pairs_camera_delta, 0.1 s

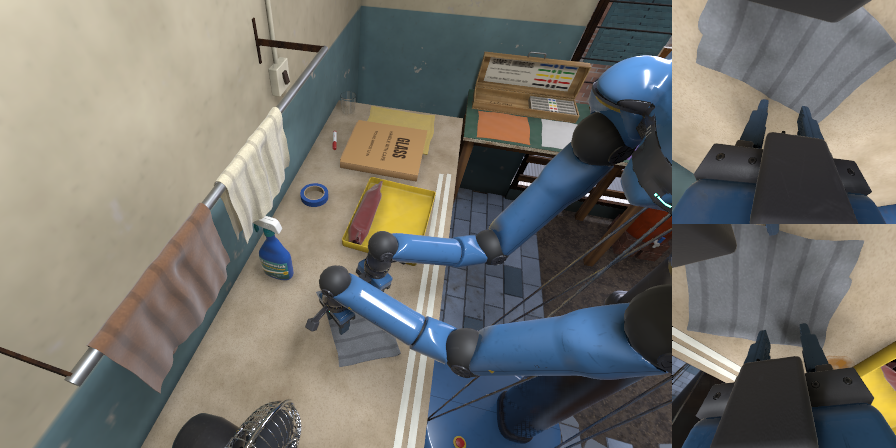R 95 209 1056, -10 69 72, -60 -62 51, 44. L 6 275 998, 3 63 78, 60 61 -52, 44. Base. Camera 1845, -1 -66 -75

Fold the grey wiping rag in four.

R: position x=+14 y=+12 z=-3 rotation rx=-0.9 ry=+5.1 rz=+6.2 | L: position x=-2 y=-4 z=+11 rotation rx=+0.0 ry=+5.7 rz=+5.7 | base forward=+0 left=+0 turn_left=+0.0
